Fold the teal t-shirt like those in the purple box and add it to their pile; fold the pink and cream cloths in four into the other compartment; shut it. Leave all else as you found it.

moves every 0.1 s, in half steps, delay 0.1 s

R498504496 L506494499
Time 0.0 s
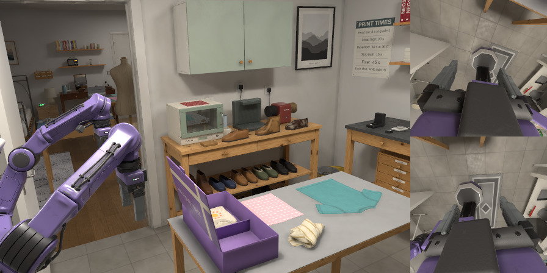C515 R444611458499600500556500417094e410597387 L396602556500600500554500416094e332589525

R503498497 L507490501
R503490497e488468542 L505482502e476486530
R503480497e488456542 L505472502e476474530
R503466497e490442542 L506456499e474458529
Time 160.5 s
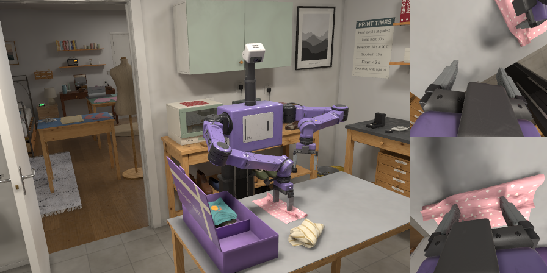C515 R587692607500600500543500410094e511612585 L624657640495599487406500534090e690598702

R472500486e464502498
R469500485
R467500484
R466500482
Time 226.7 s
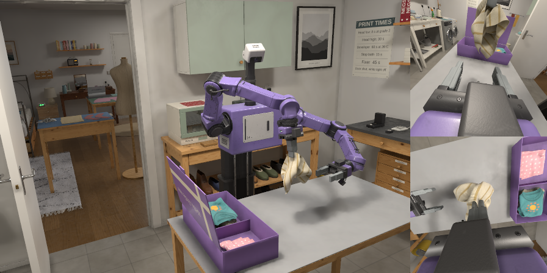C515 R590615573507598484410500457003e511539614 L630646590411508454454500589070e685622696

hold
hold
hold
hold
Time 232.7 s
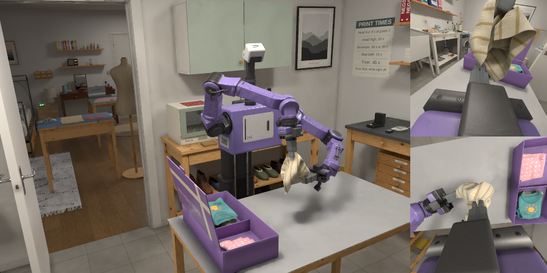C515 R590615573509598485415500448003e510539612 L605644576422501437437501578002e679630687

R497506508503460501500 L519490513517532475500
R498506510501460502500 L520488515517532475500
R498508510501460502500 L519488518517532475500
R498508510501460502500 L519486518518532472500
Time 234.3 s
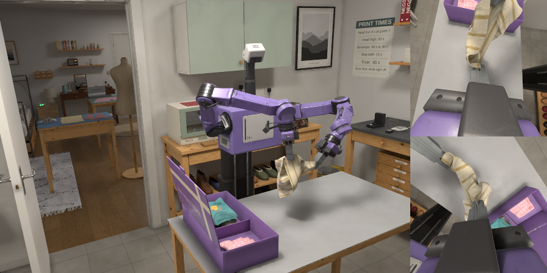C515 R589620579513599498487499401003e501550601 L618634590441577476462500593002e682581680

R500508509501458502500 L515478524518496461500
R500508509501458502500 L515478524518496461500
R500508511501458502500 L515476524518496461500
R500508511499460503500 L513476525518496461500
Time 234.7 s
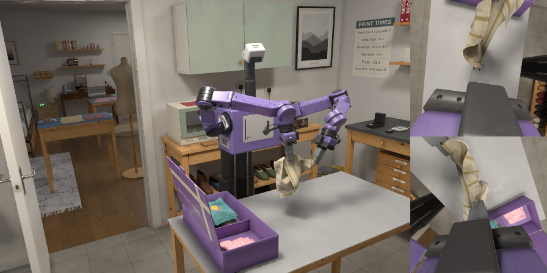C515 R589621581512599501510500400003e501553599 L620630593459589483460500592002e678571678

R500510511499460503500 L513476525518496461500
R500510511499460503500e501520487 L511476524518496461500
R499510512499460503500 L511474524518496461500
R498508510499462503500 L508476523518496461500
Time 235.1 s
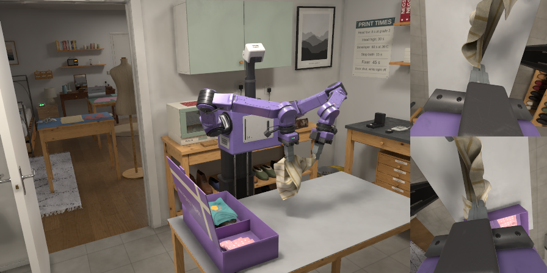C515 R589623583511599503531500405003e502556597 L622626597478597490458500591002e672562676

R496506506499472503500 L507482516
L505490511508498483500
hold
hold
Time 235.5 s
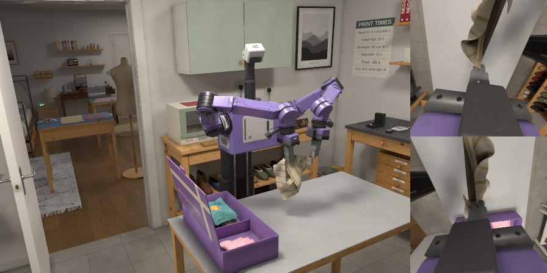C515 R589624584511599505543500409003e502557596 L622624599490599495457500590002e667557675

hold
hold
hold
hold
hold
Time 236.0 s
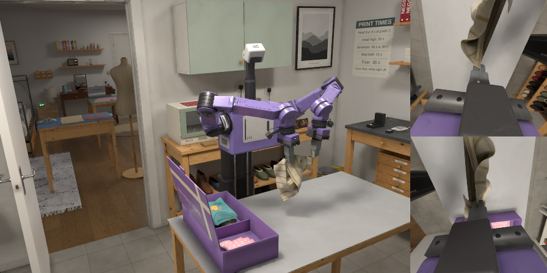C515 R589624584511599505543500410003e502557596 L622624599490599495457500590002e667556675

hold
hold
hold
hold
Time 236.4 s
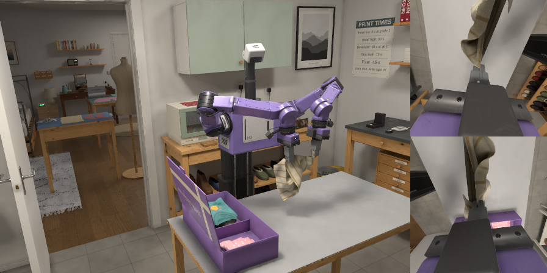C515 R589624584511599505543500410003e502557596 L622624599490599495457500590002e667556675

hold
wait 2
R493500494499500503509
R490500493
R489500494
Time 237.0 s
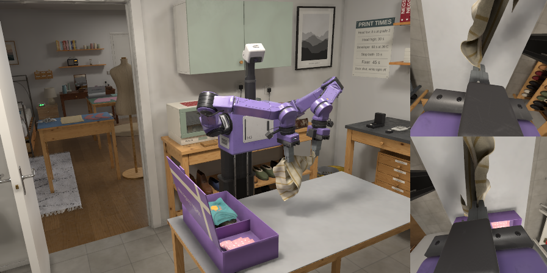C515 R589624583510599505543500410003e502557596 L623624599490599495457500590002e667556675

R489500494500500500500
R489500494
R489500494
R489500494
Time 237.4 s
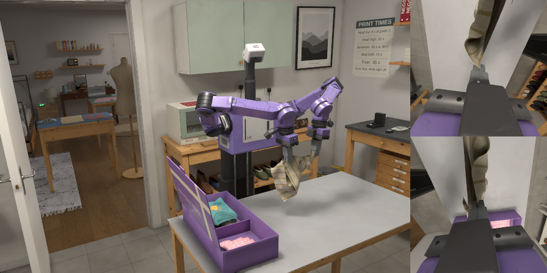C515 R587624583510599505543500410003e500558596 L622624599490599495457500590002e667556675

R487500495
R486498493
R487498495
R491498495
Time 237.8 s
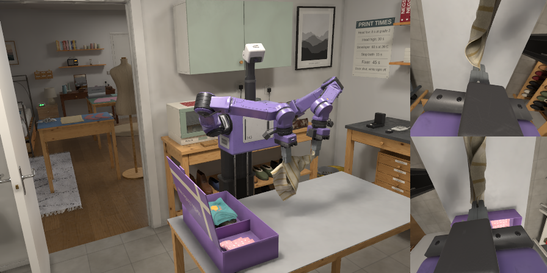C515 R585624582510599505543500410003e498558596 L622624599490599495457500590002e667556675

hold
hold
hold
hold
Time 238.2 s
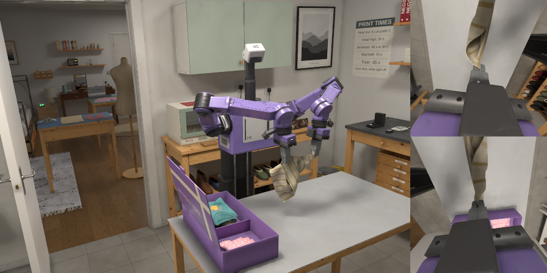C515 R585624582510599505543500410003e498558596 L622624599490599495457500590002e667556675

hold
hold
hold
hold
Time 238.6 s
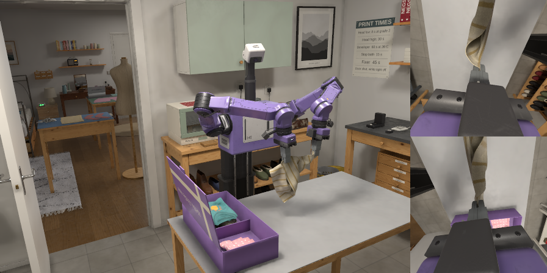C515 R585624582510599505543500410003e498558596 L622624599490599495457500590002e667556675

hold
hold
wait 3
R495500498
R491500495
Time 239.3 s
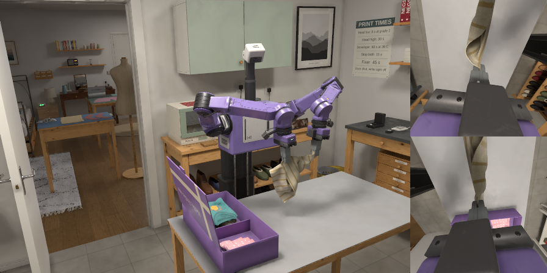C515 R585624582510599505543500410003e498558596 L622624599490599495457500590002e667556675

R489500494
R486500493
R486500493
R486500493
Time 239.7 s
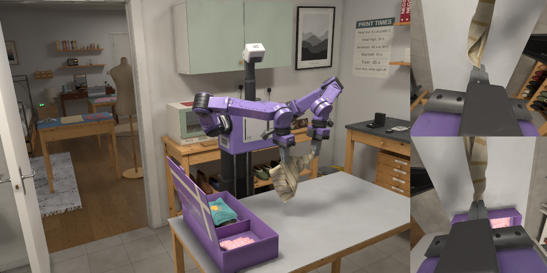C515 R583624581510599505543500410003e496558596 L622624599490599495457500590002e667556675

R486500493
R489500494
R489500494
R489500496
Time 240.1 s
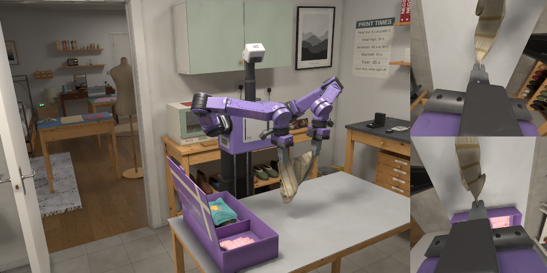C515 R581624580510599504543500410002e495558596 L623624599491599495457500590002e667556675

hold
R495498498
hold
hold
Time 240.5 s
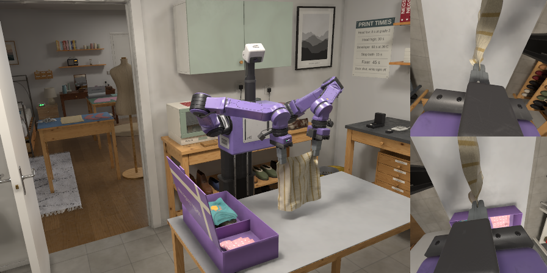C515 R580624579510599505543500410002e494558596 L623624599490599495457500590002e667556675

hold
hold
hold
hold
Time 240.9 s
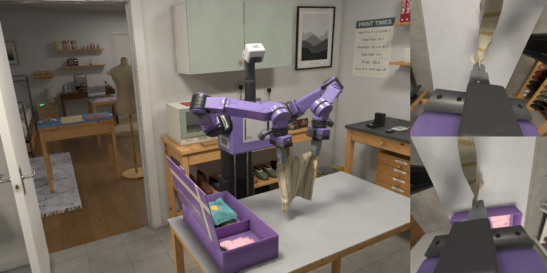C515 R580624579510599505543500410002e494558596 L623624599490599495457500590002e667556675

hold
hold
hold
hold
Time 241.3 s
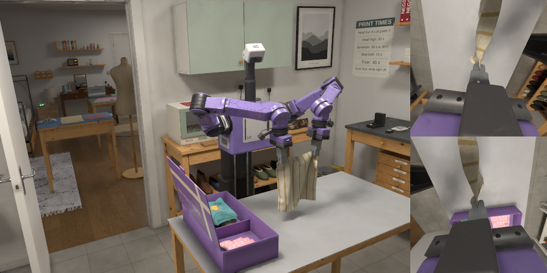C515 R580624579510599505543500410002e494558596 L623624599490599495457500590002e667556675

hold
hold
hold
hold
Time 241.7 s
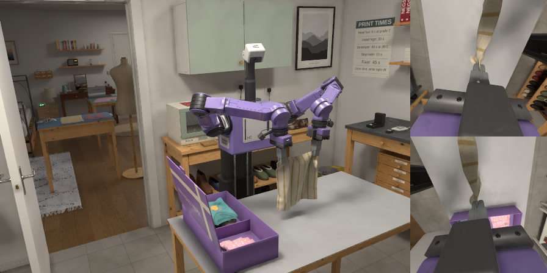C515 R580624579510599505543500410002e494558596 L623624599490599495457500590002e667556675

hold
hold
hold
hold
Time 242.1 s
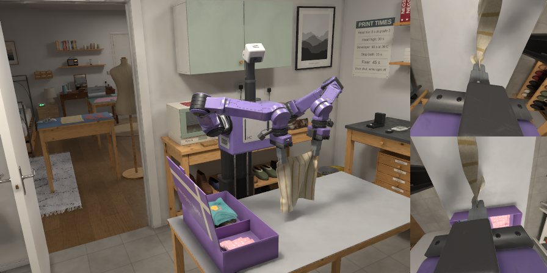C515 R580624579510599505543500410002e494558596 L623624599490599495457500590002e667556675

hold
hold
hold
hold
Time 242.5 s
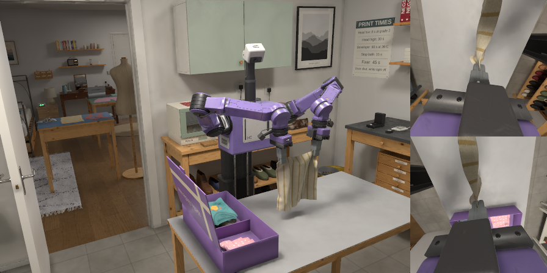C515 R580624579510599505543500410002e494558596 L623624599490599495457500590002e667556675

hold
hold
hold
hold
